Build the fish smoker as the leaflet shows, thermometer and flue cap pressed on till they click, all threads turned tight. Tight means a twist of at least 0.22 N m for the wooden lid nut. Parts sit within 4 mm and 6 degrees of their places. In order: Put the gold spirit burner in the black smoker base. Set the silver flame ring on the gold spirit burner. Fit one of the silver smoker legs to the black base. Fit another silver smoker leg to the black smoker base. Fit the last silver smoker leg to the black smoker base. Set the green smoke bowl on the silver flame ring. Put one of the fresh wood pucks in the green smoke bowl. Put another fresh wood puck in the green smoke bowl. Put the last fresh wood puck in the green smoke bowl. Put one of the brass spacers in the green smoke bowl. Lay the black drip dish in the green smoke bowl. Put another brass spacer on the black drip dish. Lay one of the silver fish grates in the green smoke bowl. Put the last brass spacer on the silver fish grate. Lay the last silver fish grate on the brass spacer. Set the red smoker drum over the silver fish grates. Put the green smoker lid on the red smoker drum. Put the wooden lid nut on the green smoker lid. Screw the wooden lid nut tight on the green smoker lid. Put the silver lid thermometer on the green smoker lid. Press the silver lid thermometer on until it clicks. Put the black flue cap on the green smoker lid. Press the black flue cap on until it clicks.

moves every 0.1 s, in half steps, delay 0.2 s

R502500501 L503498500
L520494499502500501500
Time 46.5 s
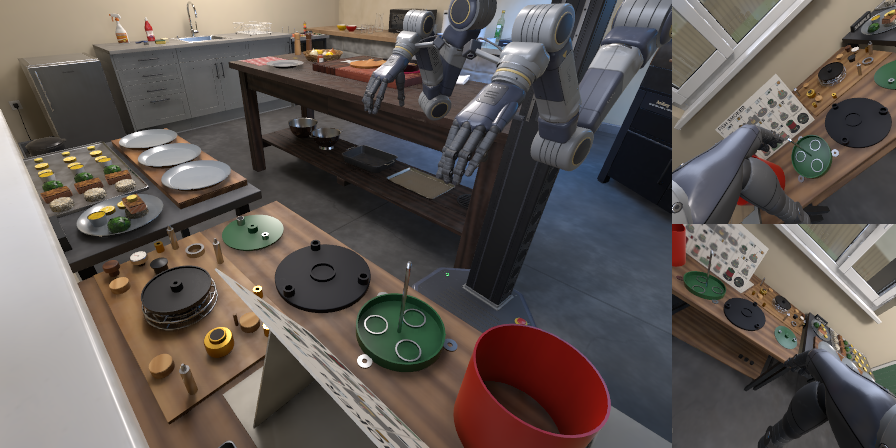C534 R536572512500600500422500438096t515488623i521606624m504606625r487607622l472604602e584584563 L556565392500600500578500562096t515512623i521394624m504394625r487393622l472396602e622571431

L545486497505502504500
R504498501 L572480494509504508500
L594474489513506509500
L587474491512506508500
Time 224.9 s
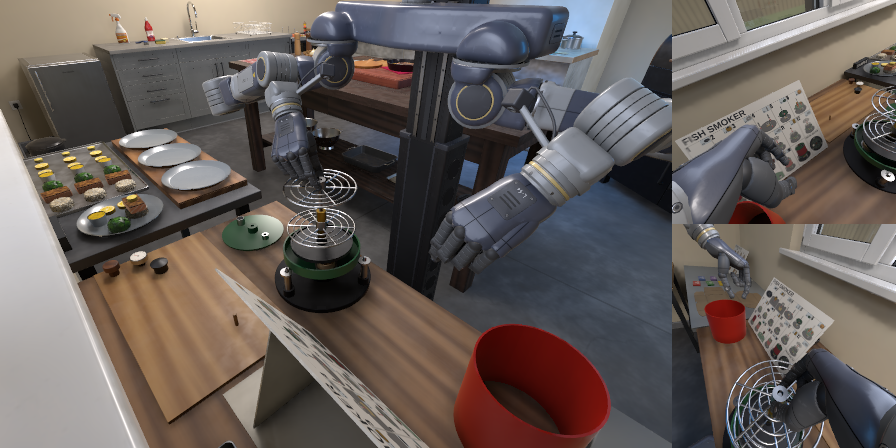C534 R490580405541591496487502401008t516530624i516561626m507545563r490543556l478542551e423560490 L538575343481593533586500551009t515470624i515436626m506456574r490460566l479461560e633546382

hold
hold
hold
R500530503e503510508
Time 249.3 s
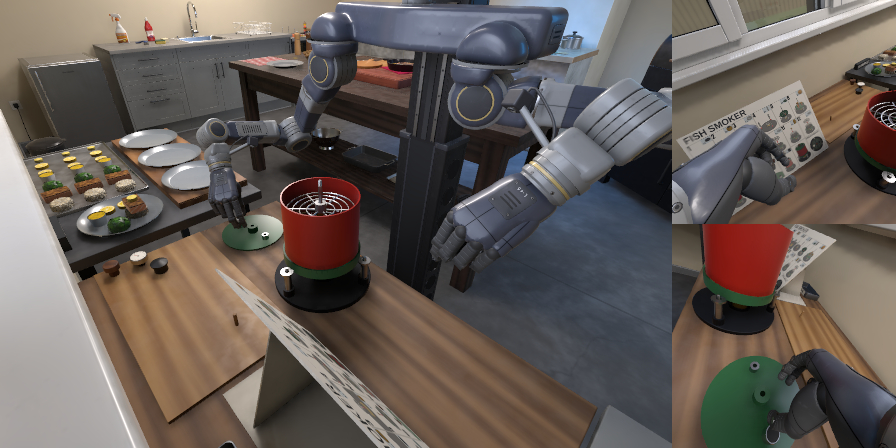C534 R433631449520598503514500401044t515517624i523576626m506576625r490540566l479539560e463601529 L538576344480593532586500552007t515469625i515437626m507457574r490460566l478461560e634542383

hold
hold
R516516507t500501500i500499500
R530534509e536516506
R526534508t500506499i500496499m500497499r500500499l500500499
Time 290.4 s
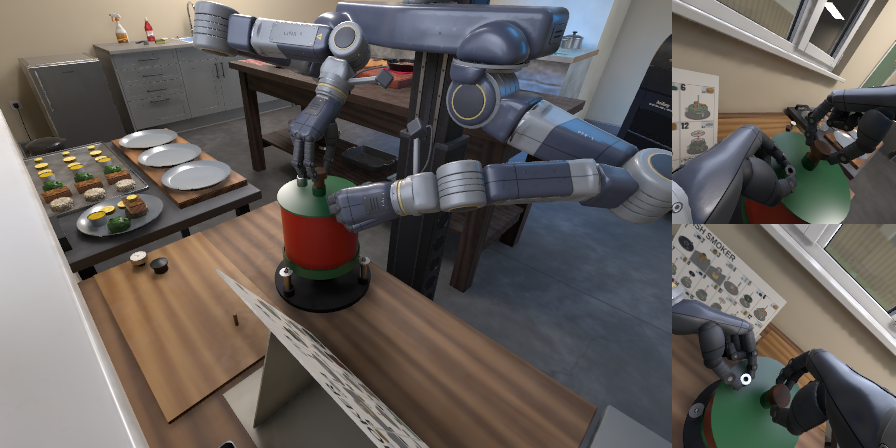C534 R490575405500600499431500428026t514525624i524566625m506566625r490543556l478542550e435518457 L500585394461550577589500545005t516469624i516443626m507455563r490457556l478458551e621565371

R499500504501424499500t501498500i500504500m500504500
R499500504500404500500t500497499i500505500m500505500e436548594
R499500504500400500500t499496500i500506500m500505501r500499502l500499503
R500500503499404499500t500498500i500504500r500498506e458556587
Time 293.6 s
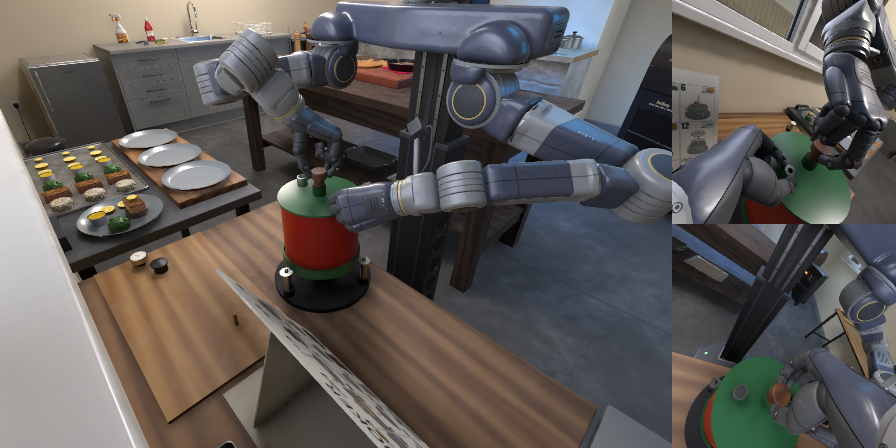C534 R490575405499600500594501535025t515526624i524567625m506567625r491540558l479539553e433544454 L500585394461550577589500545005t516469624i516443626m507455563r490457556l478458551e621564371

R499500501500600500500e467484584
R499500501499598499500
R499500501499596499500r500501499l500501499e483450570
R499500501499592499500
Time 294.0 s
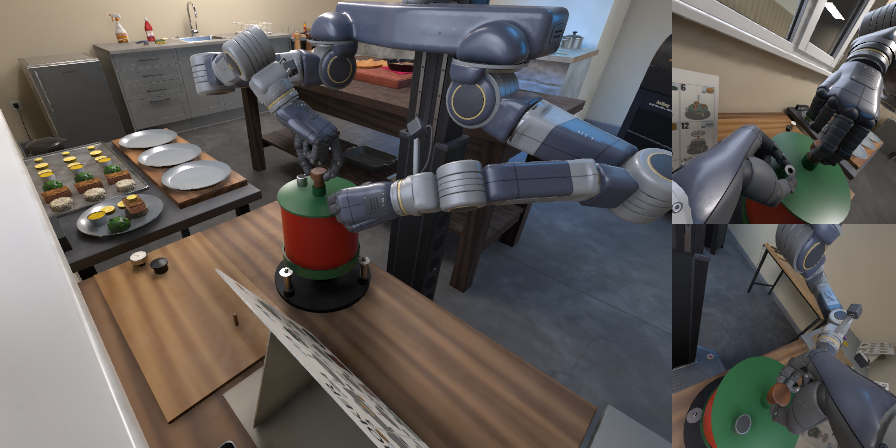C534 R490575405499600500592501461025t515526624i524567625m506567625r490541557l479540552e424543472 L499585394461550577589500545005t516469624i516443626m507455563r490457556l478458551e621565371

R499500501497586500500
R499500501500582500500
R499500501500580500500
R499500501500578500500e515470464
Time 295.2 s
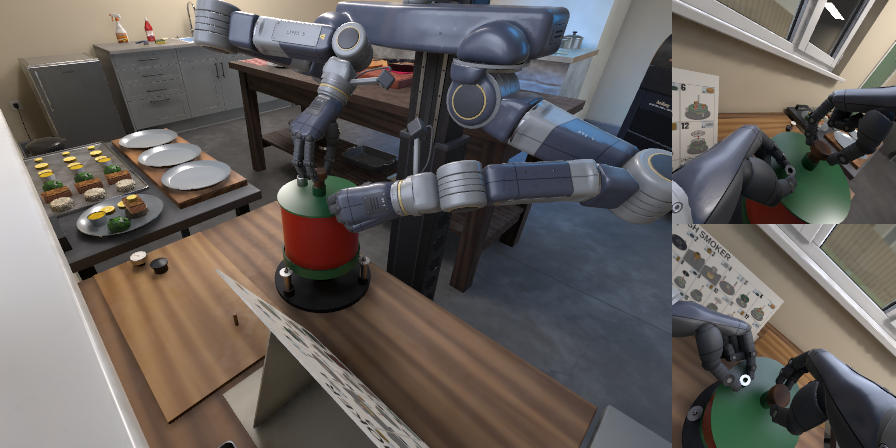C534 R490575405500600499430499429026t515525624i524566625m506566625r490543556l478541551e436517456 L500585394461550577589500545005t516469624i516443626m507455563r490457556l478458551e621565371

R499502504501414499500t501498500i500505500m500504500e438538585
R499500504499402499500t500496500i500505500m500506500r500500501l500500501
R500498503497402500500t499496500i500504500r500500503l500499501e451552595 Lt501486496i503515494
R501498501499408501500t499498500r500499503l500499505
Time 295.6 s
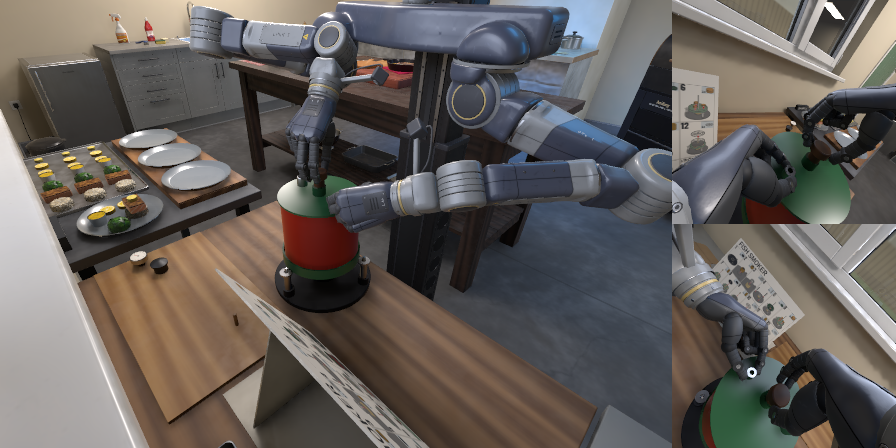C534 R490575405500600500466500406033t516522624i524571625m506570626r490542556l478541551e430521465 L499585394461550577589500545005t516469624i516443626m507455563r490457556l478458551e621565371

R501498501500412500500r500499507l500499504e476556554
R501498501500414497500l501499506
R499498501499414499500
R499498501500410500500r500500502
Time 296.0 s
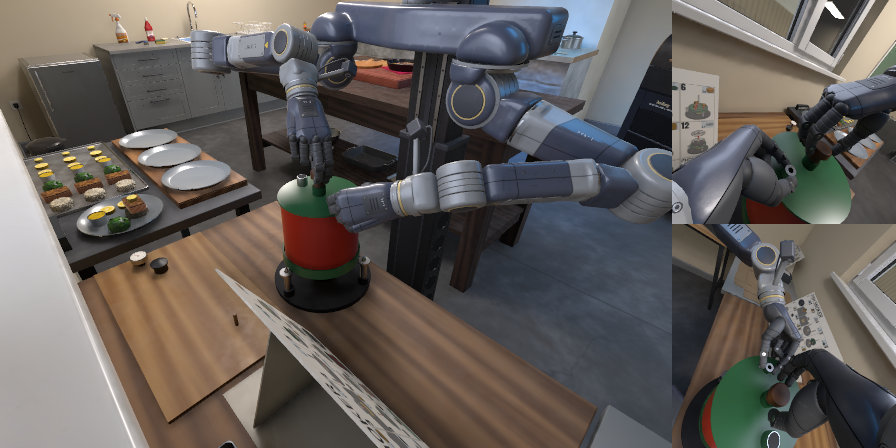C534 R490575405499600500535501406039t515519624i524574625m506573626r490541562l478540555e423532480 L499585394461550577589500545005t517469624i517443626m507455563r490457556l478458551e621565371

R500500503500402500500r500500502l500500501e512552456 Lt500488497i501512496
R501500501499398501500l500500501 Lt500486496i501514495
R501500501499398501500e526522426 Lt500491498i501509497
R502500504499398501500e529498426 Lt500492498i501508497
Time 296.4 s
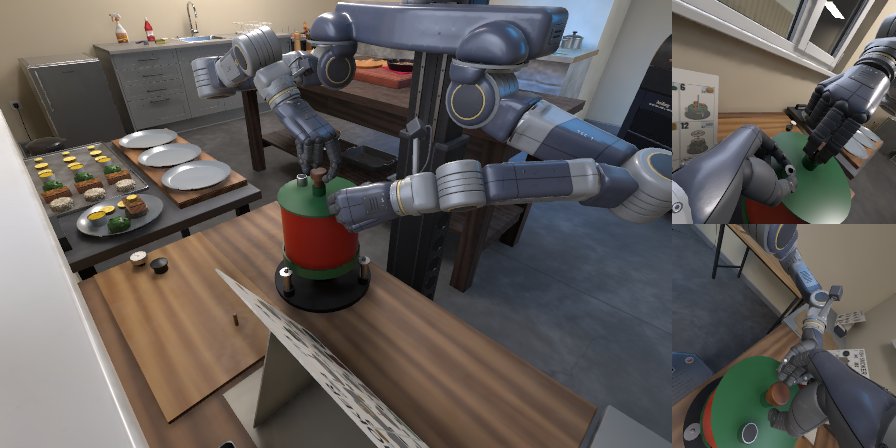C534 R489575405500600500588500452039t515519624i524574625m506574626r490541566l479539559e423546477 L499585394461550577589500545005t516469624i516443626m507455563r490457556l478458551e621564371

R500500503499400501500e535482423 Lt501490498i502510497
R501500501500400500500t500506500i500496500m500494500e542476421 Lt501488497i502511496
R501500501500398500500e545444427 Lt501487496i502512495e499502499
R500498503499418501500t500505500i500496500m500494500e537428450 Lt500485496i502514495
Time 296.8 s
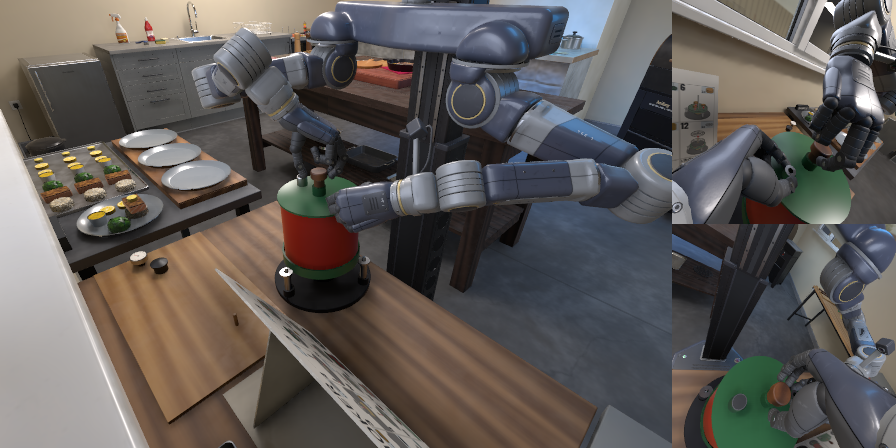C534 R490575405500600500596500527039t515519625i524573625m506573626r490541566l479539560e429547460 L499585394461550577589500545006t516469624i516443626m507455563r490457556l478458551e621565371

R500498503499460501500t500505500i500496500m500499500 Lt500487497i502513496
Ri500495500 Lt500486496i502514495
Rt500502499i499500500m500497499 Li502516494
R497500503500500500500t500507498i499498499m500494498r500500499l500500499 Lt500490497i501511496
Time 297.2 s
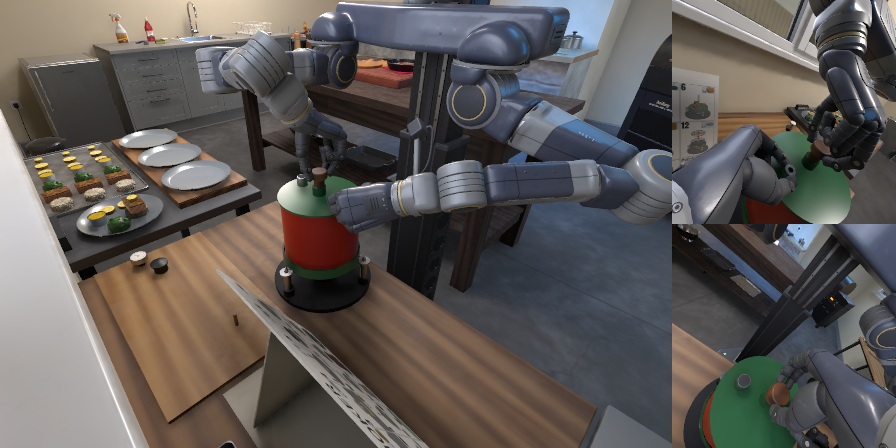C534 R490575405500600500573500568028t515525625i524569625m506568626r490541566l479539560e437536449 L500585394461550577589500545005t517468624i517442626m507455563r490457556l478458551e621565371

Rt501510498i499496499m500493498r500500497l501500497 Lt500489497i502512496
Rt501509498 Lt500487496i502514495
Rt501509498i499495499r500500497l501501497 Lt500485495i502515494
Rm500493498r500500497e503518494
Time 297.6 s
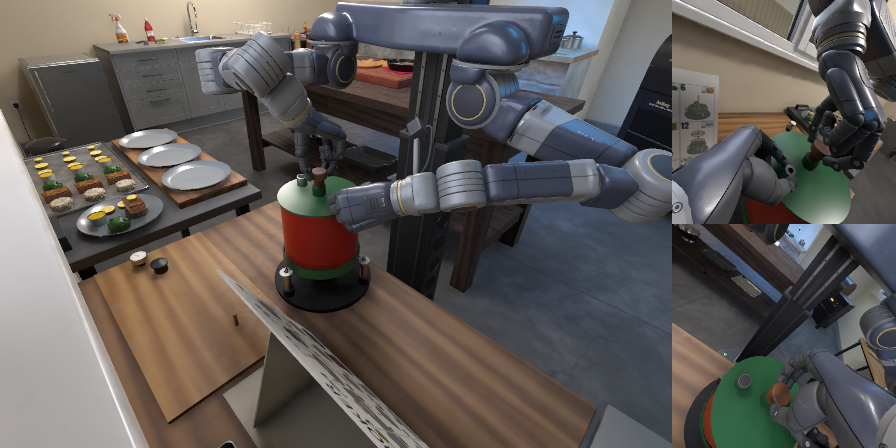C534 R490575405500600500573500569026t515527624i524569625m506568626r490541564l479539558e437537449 L500585394461550577589500545005t516469624i516442626m507455563r490457556l478458551e621565371

Rt501510498l500500498e503532494
R500500503500504500500r500500497l500500498e501530496 Lt501486496
R500500503500518500500i500495499l500500498e494518506
R499502504500538500500t501511497m500492497r499500497l500501498
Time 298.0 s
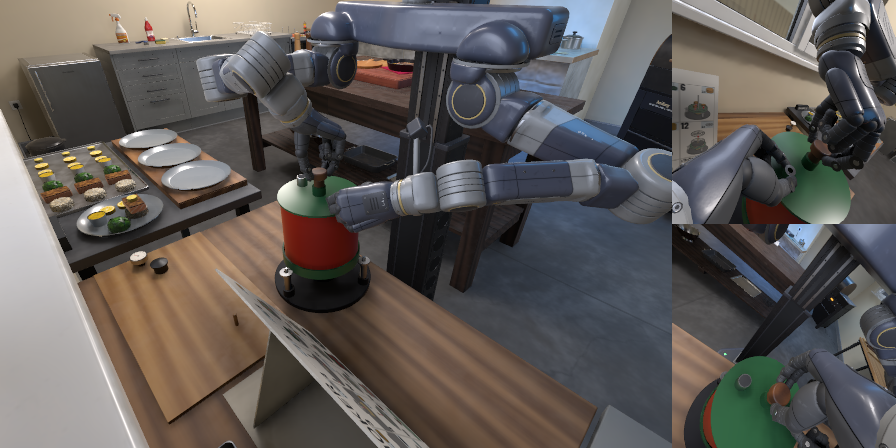C534 R490575405500600500573500568026t515527624i523568625m506568626r491541561l479540555e437540448 L500585394461550577589500545005t516469624i516443626m507455563r490457556l478458551e621565371

R499502504500566500500t501513497i499494499l500501498
R499500504500588500500m500491497r500501498e455508570
R500500503500596500500t502513496l500501499
R500502503500598500500r500501499l500501499e458494587
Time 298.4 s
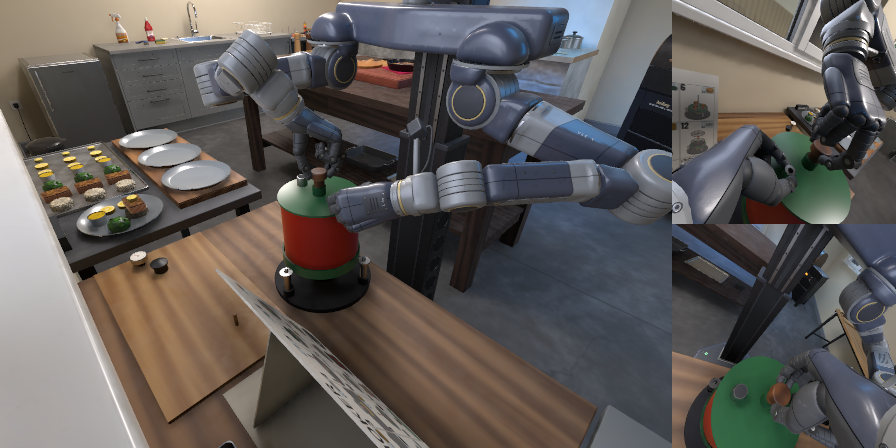C534 R490575405500600500593500536026t514527624i524568625m506567626r490541558l479541552e433544454 L500585394461550577589500545005t516469624i516443626m507455563r490457556l478458551e621565371

R499500501499600499500r499501499
R499500501497598500500
R499500501499596501500e483452567
R499500501500594500500
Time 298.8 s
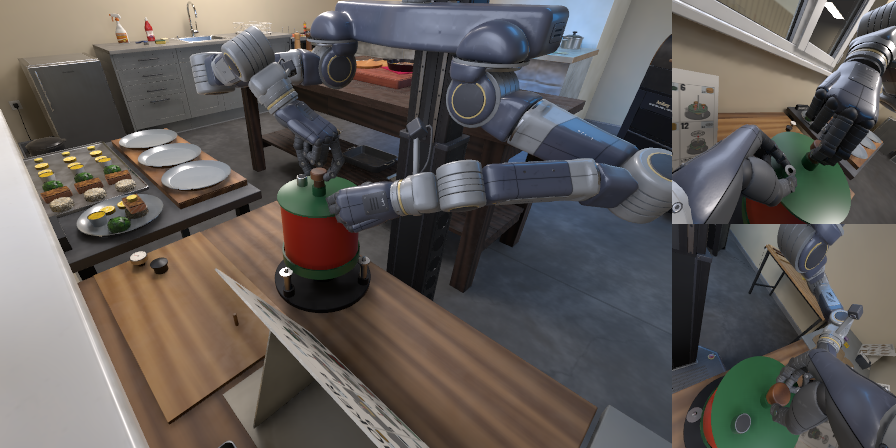C534 R490575405500600500593500462026t515527624i524568625m507567626r490542557l478542551e424543472 L499585394461550577589500545005t516469624i516443626m507455563r490457556l478458551e621565371

R499500501499588499500e504418540
R499500501499580499500
R500500503500580500500e515444490
R500500503500582500500e512490456
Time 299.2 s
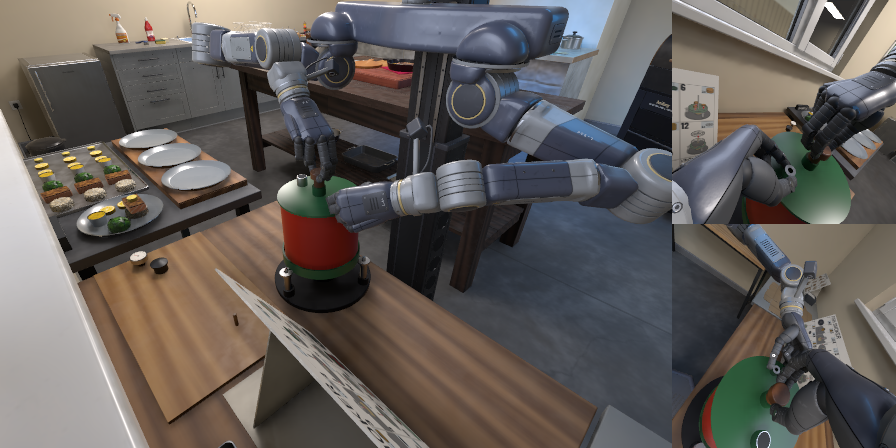C534 R490575405499600500548500412026t516526624i524568625m507567626r490542556l478542551e422529484 L499585394461550577589500545005t516469624i516443626m507455563r490457556l478458551e621565371

R500500500500584500500e512510429
R500500500500590500500
R500500500500598500500e548474397
R501500501500600500500
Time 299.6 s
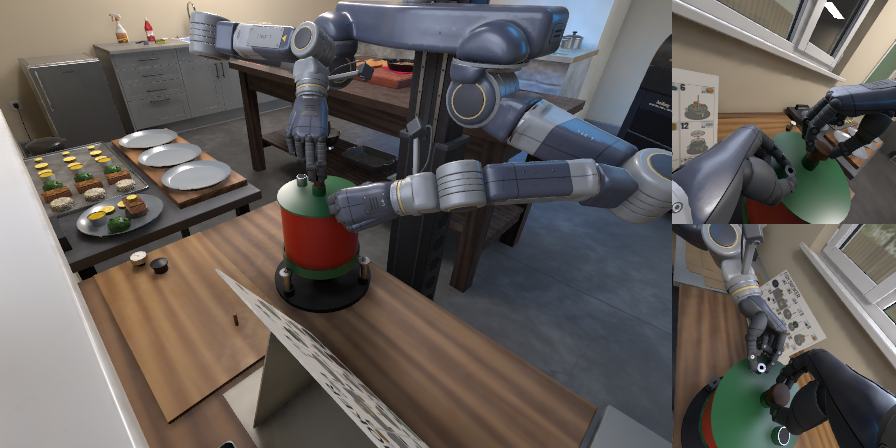C534 R490575406500600500487500401026t515526624i523567625m507566625r490542556l478542551e425523476 L499585394461550577589500545005t516469624i516443625m507455563r490457556l478458551e621565371

R499500501500586500500t501509498i500497499m499496498
R499500501500546500500t501502500i500499500m500499500
R500500503500498500500t501499500i500502500m500501500
R499500504500448500500t501498500i500503500m501503500
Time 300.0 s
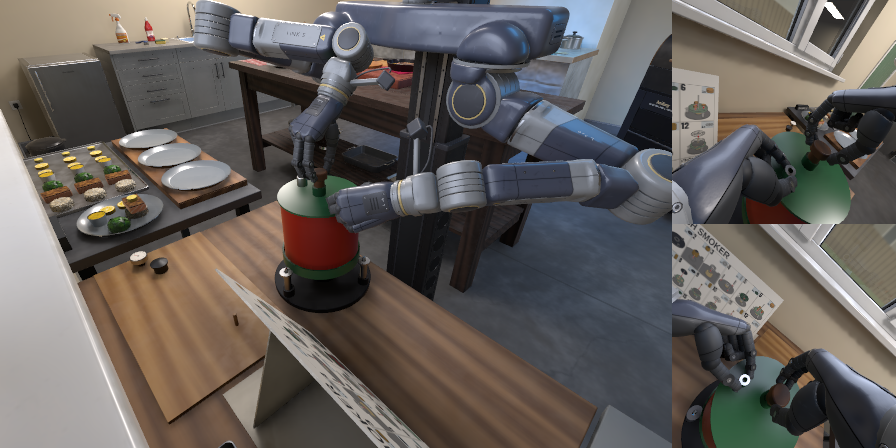C534 R490575405500600500429499430026t515525624i524567625m506566625r490542556l478542551e436518456 L500585394461550577589500545005t516469624i516443626m507455563r490457556l478458551e621565371

R499500504503412500500t500497500i500504500m500504500
R499500504501402499500t500496500i500505500m500506500r500500501l500500501e440556595
R500500503499402499500t500498500r500498503l501498503e451556595
R501498501499406499500t500499500r500499506l501498505e467550579
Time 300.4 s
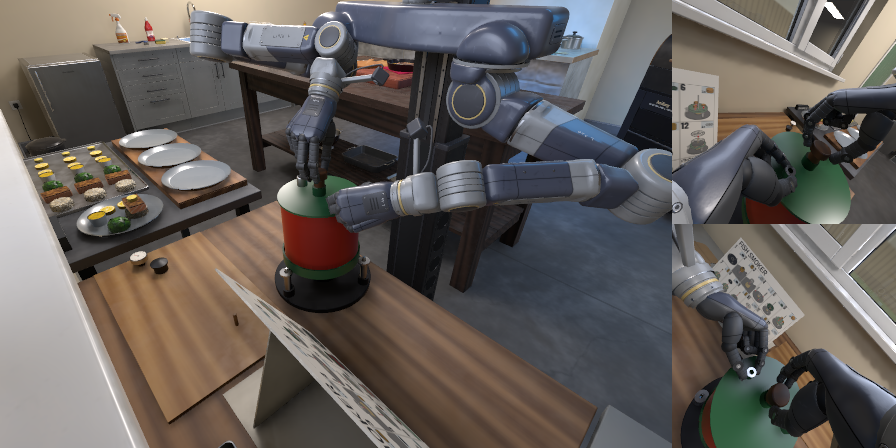C534 R490575405499600501466501406033t516522624i524571625m507570626r490542556l478542551e430522464 L500585394461550577589500545005t516469624i516443625m507455563r490457556l478458551e621565371

R501498501499410499500r500499504l500499503
R501498501499412499500
R499500501500412500500r500500502l500500502
R499500501500408500500
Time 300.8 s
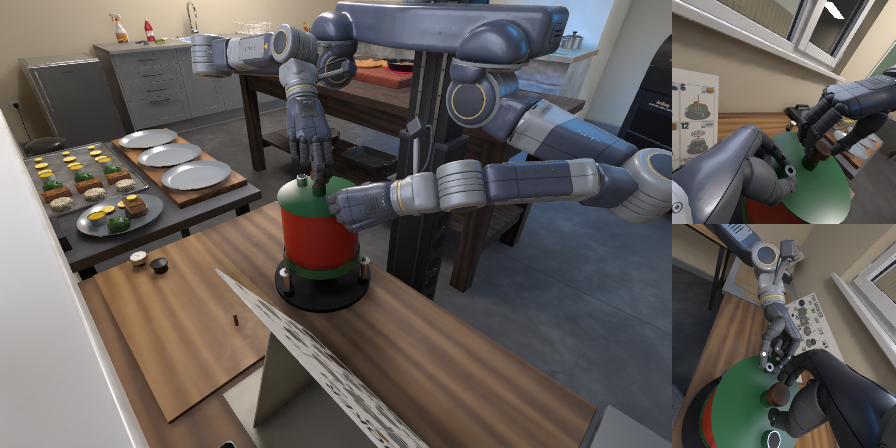C534 R490575406499600500536501407038t515520624i524574625m507574625r490540562l478540555e422534480 L500585394461550577589500545005t516469624i516443625m507455563r490457556l478458551e621565371

R501500501500402500500r500500502e510546460
R501498501500400500500r500500502l501500502
R501498501500398500500r500500502
R501500501500398500500r500500502e531498424
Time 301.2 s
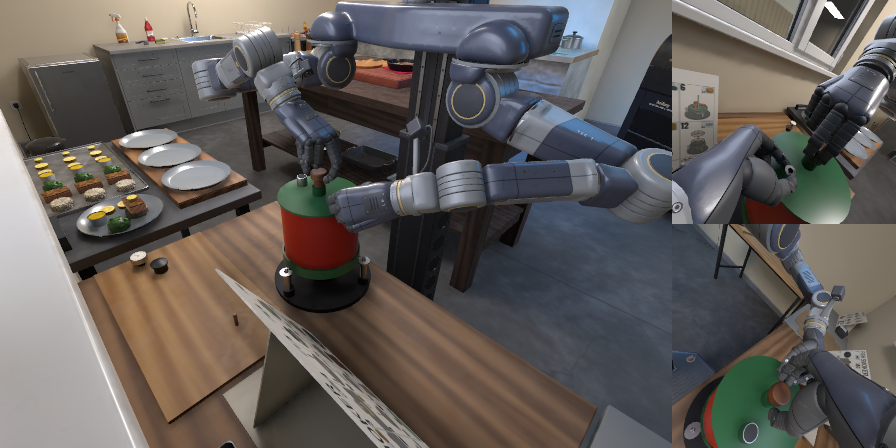C534 R490575405499600500588501453038t515520624i524574625m507574625r490540564l478540557e423547476 L499585394461550577589500545005t516469624i516443625m507455563r490457556l478458551e621565371

R500500503499398501500l500499501e536478421
R500500503499398501500t500505500i500495500m500495500e542466421
R500500503500400500500e545440430 Le497500497
R500498503500424500500i500495500m500494500e536432451
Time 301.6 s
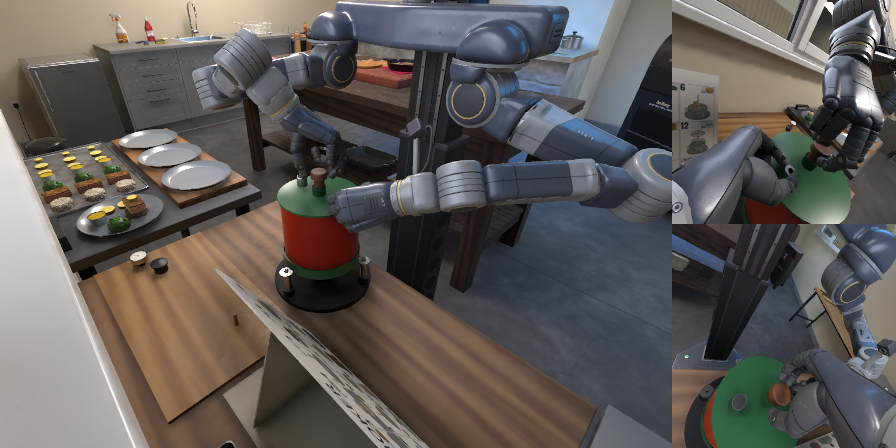C534 R490575405499600500596501529038t515520624i524573625m507574625r490540566l479539559e430547460 L499585394461550577589500545005t516469624i516443625m507455563r490457556l478458551e621565371

R500498503500464500500t499504500i500495500m500495500
Rm500499500
Ri500499500m500498499
Rt501508498i499497499m499496498r500500498l501501498
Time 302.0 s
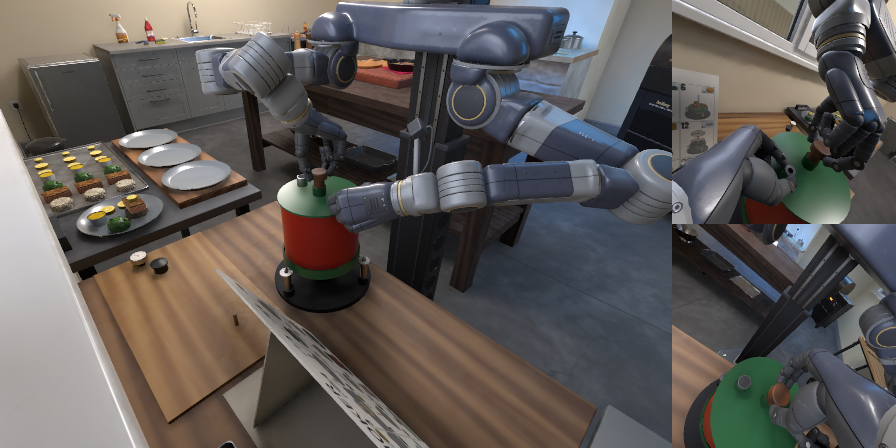C534 R490575405500600500573500568028t515525624i524568626m507568626r490540566l478539560e437537449 L500585394461550577589500545005t516469624i516443625m507455563r490457556l478458551e621565371

Rt502513496i499494498m499493497r500500497
R500500503499502501500m500492497l501500497 L500500503500498500500
R499502501497514500500t501513496i499492498m500491497r500500497l501500497 L499500501
R499502501499530499500t501513497m500492498r500500497
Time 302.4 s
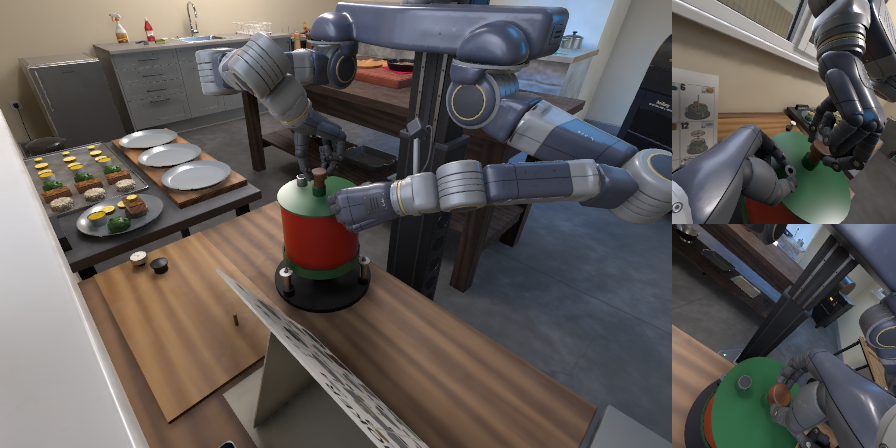C534 R490575405500600500574500568026t515526624i524567625m506568625r490540564l479540558e437537449 L500585394461550577589500545005t516469624i516443625m507455563r490457556l478458551e621565371

R499502501500558500500r500500497l500500498e469500545 L497502503
R499502501500586500500r500500497l500500498
R497502500499598499500e453492587
R497502500499598499500r500501497l500501498
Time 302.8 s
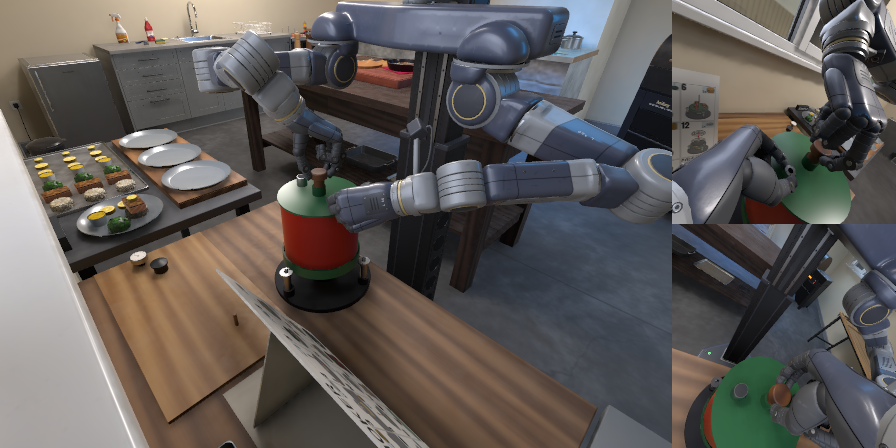C534 R490575405499600500592501540025t515526624i524567625m506567625r490540560l479539555e433537454 L499585394460550577589500546005t516469624i516443625m507455563r490457556l478458551e621565371

R497502500500598500500e470472587
R497500500499598499500
R497500500497594500500r500501499l500501499
R497502500497586500500
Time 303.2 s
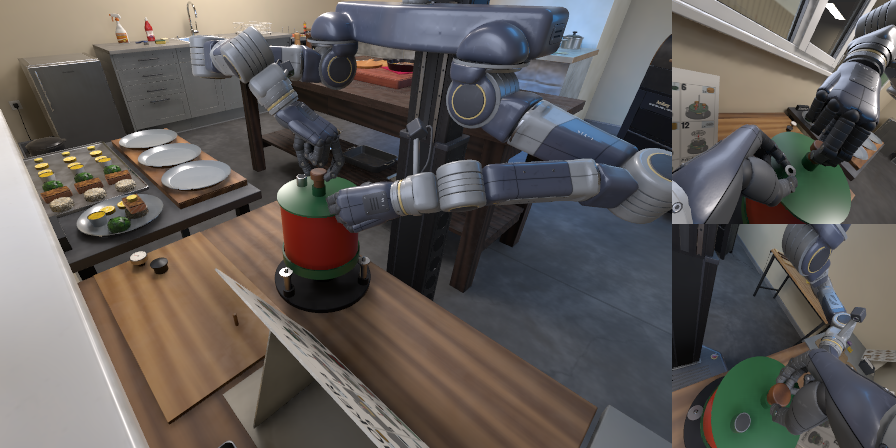C534 R490575405500600500594500467025t515526624i524567625m506567625r490541557l478540552e424534473 L499585394460550577589500546005t516469624i516443625m507455563r490457556l478458551e621565371

R497502500500582500500e507442537
R497502500500578500500t501514497r500501499l500501499e506468514
R497502500500576500500e503492494
R499502501500578500500e501510470
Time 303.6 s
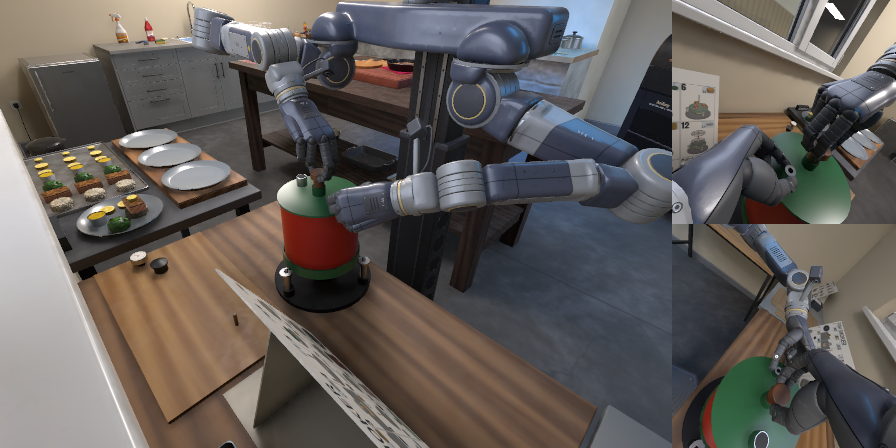C534 R490575405500600500555500416025t516526624i524567625m506567625r490542557l478541551e424522485 L499585394460550577589500546005t516469624i516443625m507455563r490457556l478458551e621565371

R499502501499580501500e503524445 Lt499485495i502514495
R497502500499584501500e512526420
R499502501500592500500
R499502501500598500500
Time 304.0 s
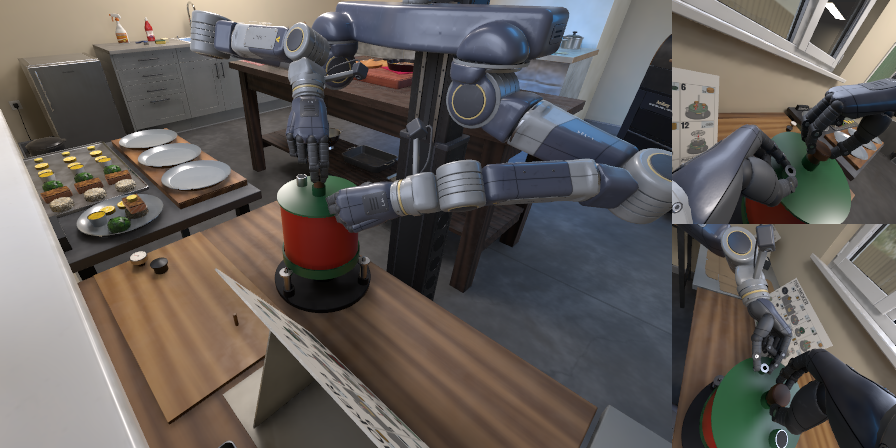C534 R490575405500600500498500400025t516526624i524566625m506566625r490542556l478542551e425523479 L499585394460550577589500546005t516469624i516443625m507455563r490457556l478458551e621565371

R499502501499600501500e567454401
R499500501500576503500t500507498i500497499m500497499
Rt501500500i500501500m500501500
R497500503501482501500t501499500i500502500m500502500
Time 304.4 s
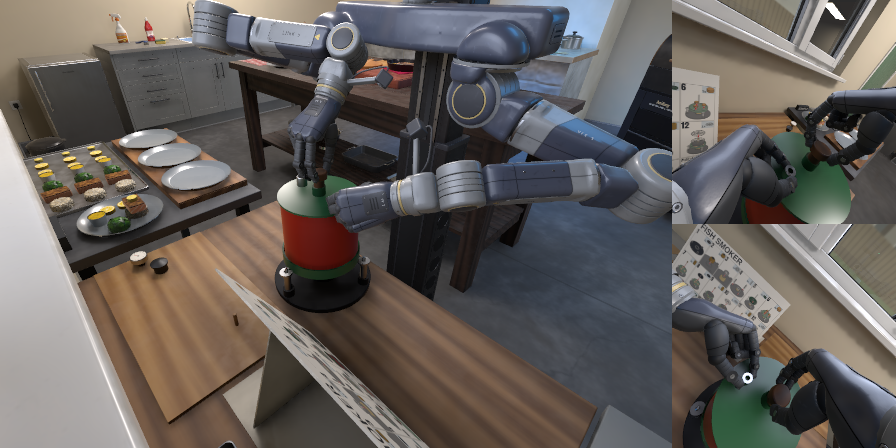C534 R490575405500600499434499425026t515525624i524566625m506566625r490542556l478542551e434518459 L499585394460550577589500546005t516470624i516443625m507455563r490457556l478458551e621565371

R497502503500434500500t501498500i500504500m500503500e455520562
R499502504500408500500t500497500i500504500m500504500
R499498504500402500500t499496500i500505500m500506500r500499502l500499501
R500498503499404501500t499498500m500504500r500497503l501497503e456548590
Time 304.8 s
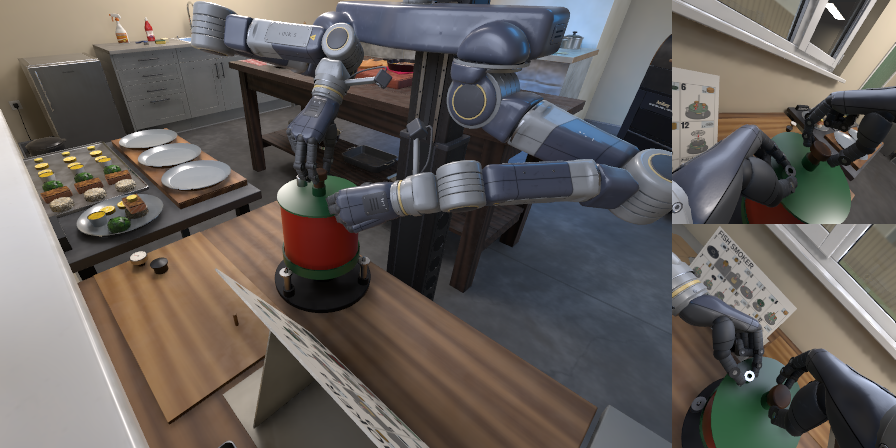C534 R490576405500600500454500411032t516522624i524569625m506569625r490542556l478542551e433519461 L499585394460550577589500546005t516470624i516443625m507455563r490457556l478458551e621565371

R499498501497410500500r500499506l501498506
R499498501499414499500i500501500r500499504l500500504e481560546
R500500500500416500500r500500503l500500503
R499500501500416500500r500500502l500500502
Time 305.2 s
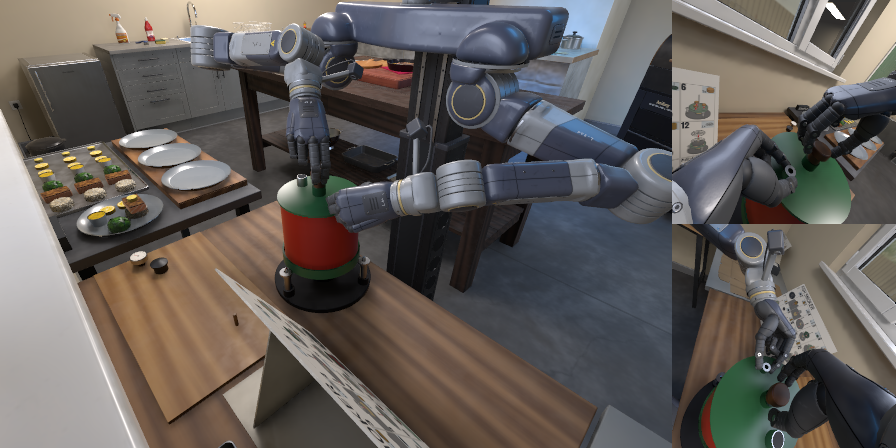C534 R490575405499600500523500403039t515520624i524573625m506574625r490540561l479540555e423530479 L499585394460550577589500546005t516470624i516443625m507455563r490457556l478458551e621565371

R500500503500410500500r500500502
R500500503499402501500r500500502l500500502e510550457
R501500501499398501500r500500502
R501500501500398500500r500500502e526520426
